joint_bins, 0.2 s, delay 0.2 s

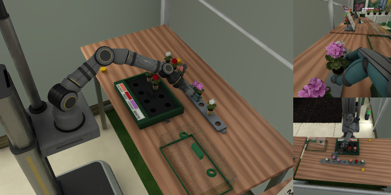R joints -23 63 -47 70 -16 27 135, 693 -157 76, 70 -10 -70, -14 -99 0, 22, tips 13 19 105, 18 53 106, 3 54 105. Torso joints 532. Base. Camera -7 -993 1116, 31 64 -70, 90 -44 -1

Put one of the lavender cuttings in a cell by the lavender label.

91 117 111 164 123 125 142 24 128 128 128 128 128 128 128 128 128 128 128 128 128
